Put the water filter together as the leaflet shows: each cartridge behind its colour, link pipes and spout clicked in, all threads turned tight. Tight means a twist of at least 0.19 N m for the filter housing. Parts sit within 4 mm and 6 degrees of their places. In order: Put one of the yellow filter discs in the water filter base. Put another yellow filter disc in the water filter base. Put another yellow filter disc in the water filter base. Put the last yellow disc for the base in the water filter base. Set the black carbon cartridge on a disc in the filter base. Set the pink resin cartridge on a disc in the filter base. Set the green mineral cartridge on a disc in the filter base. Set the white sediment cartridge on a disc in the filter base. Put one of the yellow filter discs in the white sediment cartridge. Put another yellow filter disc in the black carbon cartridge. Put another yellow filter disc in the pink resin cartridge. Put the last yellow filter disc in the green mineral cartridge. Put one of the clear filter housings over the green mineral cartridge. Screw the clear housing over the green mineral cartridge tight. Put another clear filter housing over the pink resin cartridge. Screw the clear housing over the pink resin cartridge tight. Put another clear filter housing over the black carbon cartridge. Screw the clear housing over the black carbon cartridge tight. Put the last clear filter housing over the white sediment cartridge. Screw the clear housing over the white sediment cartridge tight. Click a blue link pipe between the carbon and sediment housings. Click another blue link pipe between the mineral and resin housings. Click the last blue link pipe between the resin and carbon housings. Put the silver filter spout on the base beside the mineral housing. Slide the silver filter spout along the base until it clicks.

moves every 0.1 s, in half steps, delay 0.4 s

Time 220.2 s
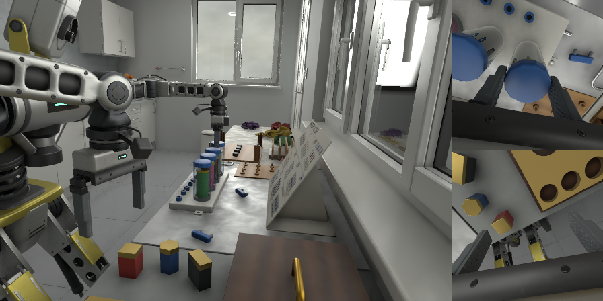C514 R454564371500600500457500410110e404497320 L492572548500600500502500600069e422517565

L500500500500454500500e501490498
L500500500500414500500
L500498500500394500500
L500500500500390500500
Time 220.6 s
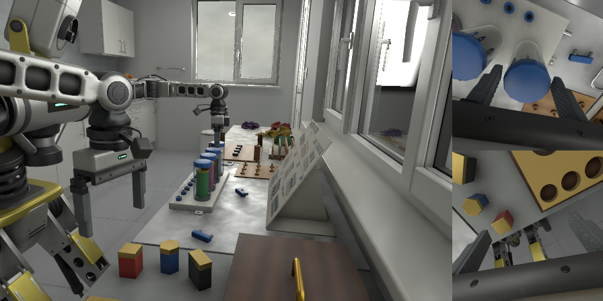C514 R454564371500600500457500410110e404497320 L492572548500600500500500600069e423517564

L500500500500390500500
L500500500500390500500
L500500500500390500500
L500500500500390500500e501492498
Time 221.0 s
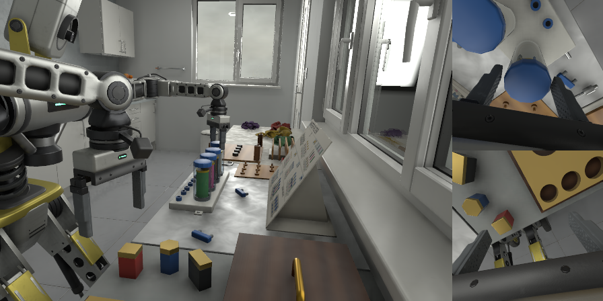C514 R454564371500600500457500410110e404497320 L492572548500600500443500582069e423516564

L500500500500388500500
L500498500500388500500
L500502500499390502500
L500500500500390500500
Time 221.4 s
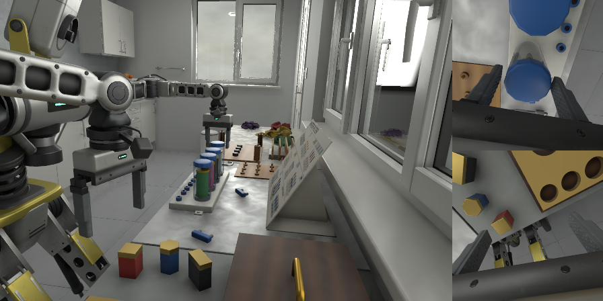C514 R454564371500600500457500410110e404497320 L492572548500600500400500505069e422516565

L500500500500390500500
L500500500500390500500
L500500500499390502500
L500500500500390500500e501492498
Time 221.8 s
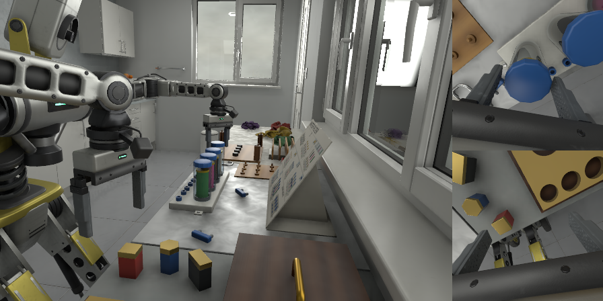C514 R454564371500600500457500410110e404497320 L493572548500600500428500430069e422516564

L500500500500390500500
L500498500500390500500
L500500500500388500500
L500500500500388500500
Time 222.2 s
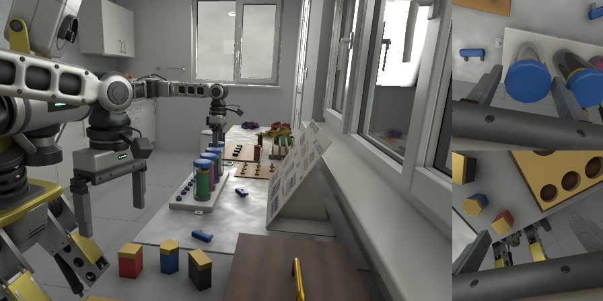C514 R454564371500600500457500410110e404497320 L493572548500600500491500400069e423516564

L500502500500390500500
L500500500500390500500
L500500500500390500500e501492498
L500500500500390500500
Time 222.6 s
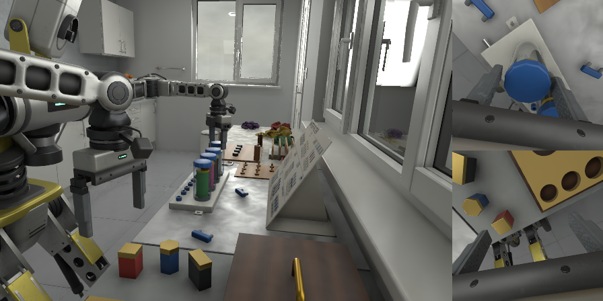C514 R454564371500600500457500410110e404497320 L493572548500600500567500426069e423516564

L500498500500390500500
L500502500500390500500
L500500500500388500500
L500500500500396500500
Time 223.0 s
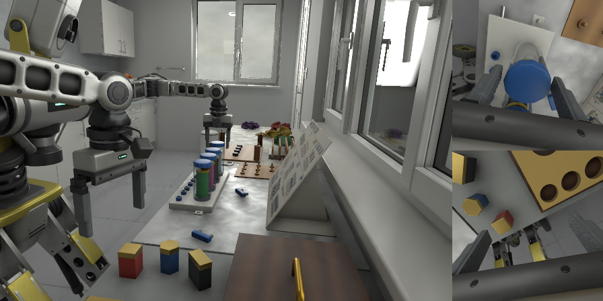C514 R454564371500600500457500410110e404497320 L493572548500600500600500508069e423515564

L500500500500434500500
L500500500
hold
hold
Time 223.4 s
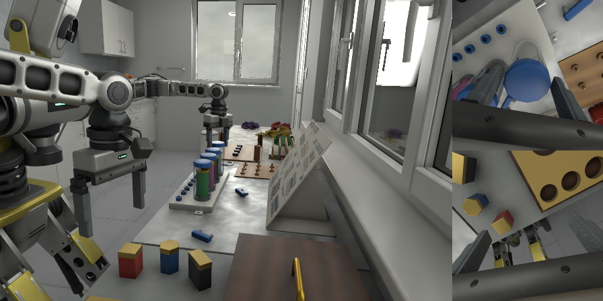C514 R454564371500600500457500410110e404497320 L493572548499600500570500571069e423516564

L500500500500500500460
L500500500500500500460
L500500500500500500460
L500500500500500500490
L500500500500524500490
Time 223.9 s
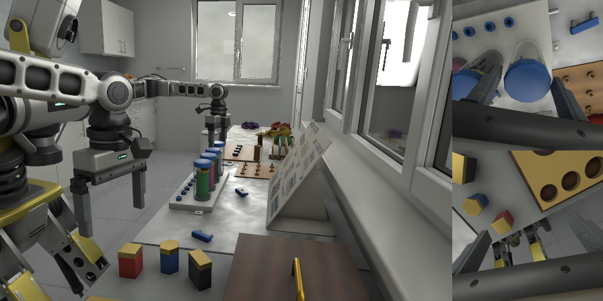C514 R454564371500600500457500410110e404497320 L493572548500600500556500583069e423516564

L500500500500568500490
L500500500500600500500e498494499
L500500500500610500500
L502500501500610500500
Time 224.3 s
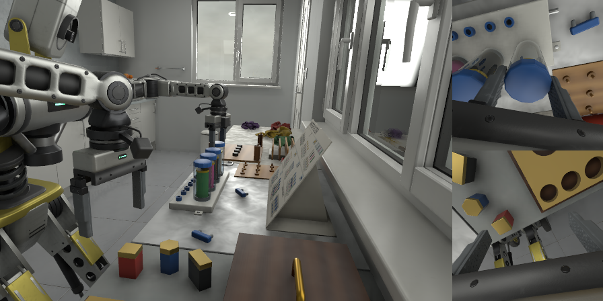C514 R454564371500600500457500410110e404497320 L492572548500600500557500582058e423516564

L502500501500610500500
L502500501498610499500
L500500500498610499500
L500500500498610499500e497498501
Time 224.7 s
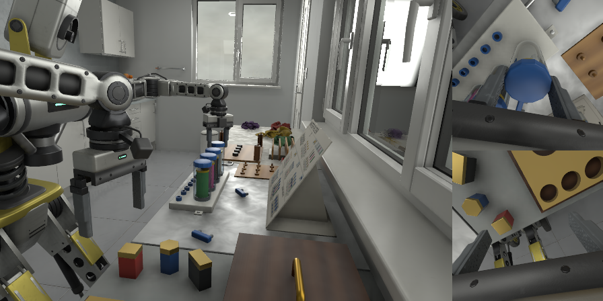C514 R454564371500600500457500410110e404497320 L492572547499600500594501535058e423515564

L502500501498612499500
L502500501498612499500
L502500501498610499500
L502500501498610499500
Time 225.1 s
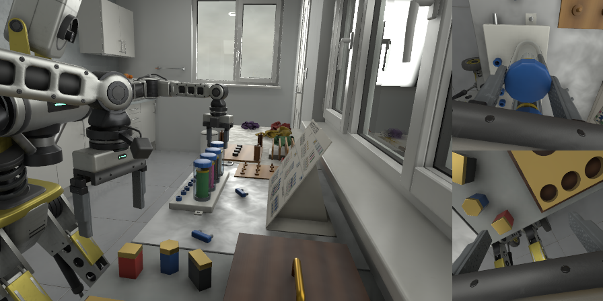C514 R454564371500600500457500410110e404497320 L492572548500600500585501447058e423516564

L502500501498610499500e498496499
L502500501500610500500
L502500501500610500500
L500500500500612500500
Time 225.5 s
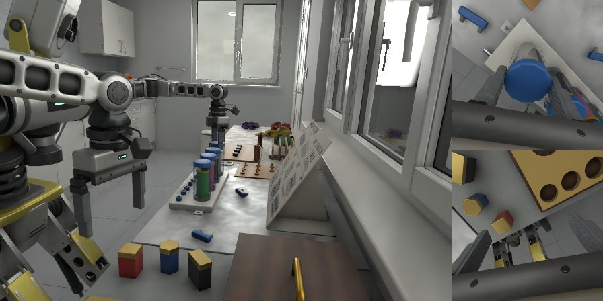C514 R454564371500600500457500410110e404497320 L492572548500600500519500402058e423516564

L500500500500612500500
L500500500500610500500
L500500500500610500500e504492497
L500500500500610500500
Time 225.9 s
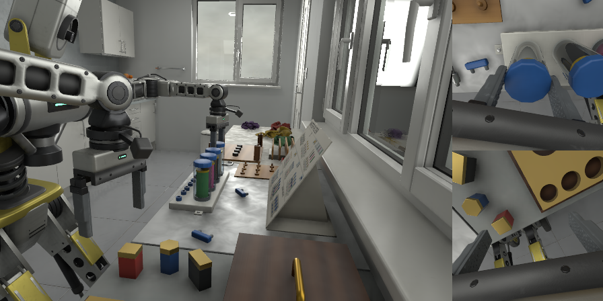C514 R454564371500600500457500410110e404497320 L492573548500600500442500419058e422516565

L500500500500610500500
L500500500500610500500
L500500500500612500500
L500500500500612500500
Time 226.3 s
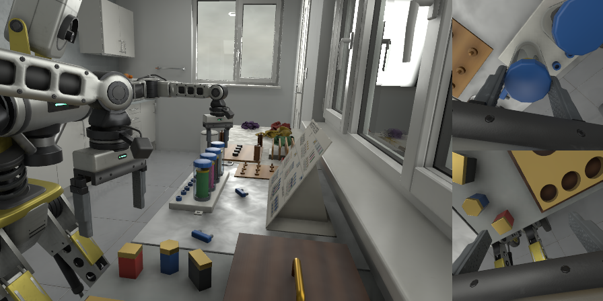C514 R454564371500600500457500410110e404497320 L492573548500600500401500487058e422516565

L500500500500610500500
L500500500500610500500
L500500500500610500500e501494498
L500500500500586500500
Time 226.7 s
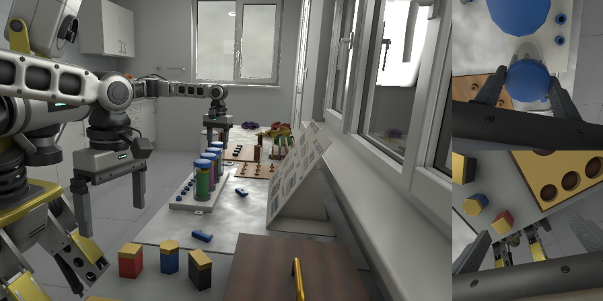C514 R454564371500600500457500410110e404497320 L493573548500600500423500563058e422516565

L500500500500544500500
hold
hold
L500500500500500500511
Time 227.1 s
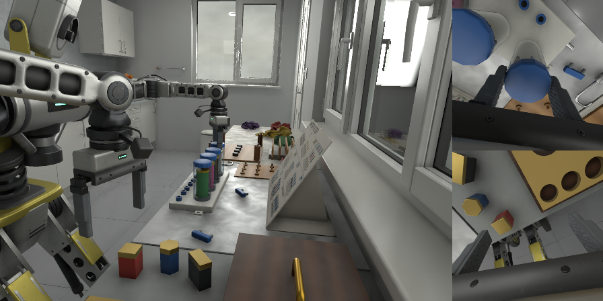C514 R454564371500600500457500410110e404497320 L493573548500600500491500600058e423516564

hold
hold
hold
L500500500500492500500
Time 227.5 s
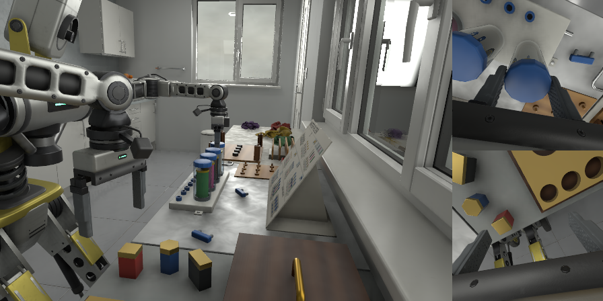C514 R454564371500600500457500410110e404497320 L493573548500600500502500600058e423516564

L500500500500454500500
L500500500500414500500
L500500500500394500500
L500500500500390500500
